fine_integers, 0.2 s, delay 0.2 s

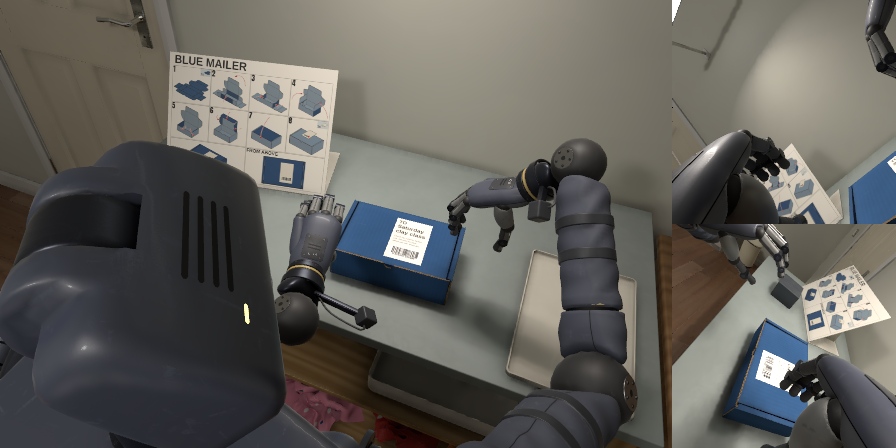R 611 -176 981, 0 0 -100, 16 99 0, 63, tips 15 8 125, 21 86 125, 4 86 125, -13 85 121, -27 88 109. L 508 65 994, 76 27 -59, -61 -1 -80, 52, tips 15 -13 124, 21 -80 125, 3 -81 125, -13 -81 121, -28 -83 110. Base. Camera -59 -184 1601, 67 28 -69, 40 -92 1
61110,-17595,98135,2574,31269,52,6314,1502,761,12454,2101,8572,12529,390,8578,12539,-1279,8550,12133,-2732,8832,10914,50838,6492,99397,-17104,14722,-5704,5243,1507,-1306,12438,2117,-8031,12526,350,-8066,12533,-1267,-8079,12123,-2788,-8301,10961,0,0,0

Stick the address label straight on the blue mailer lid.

61076,-17947,98298,2570,31289,7,6317,1468,725,12459,2105,8559,12529,389,8648,12492,-1276,8569,12134,-2721,8831,10914,50853,6523,99366,-17099,14709,-5713,5249,1514,-1299,12439,2114,-8045,12525,354,-8072,12529,-1264,-8098,12125,-2789,-8309,10960,-1,1,-1
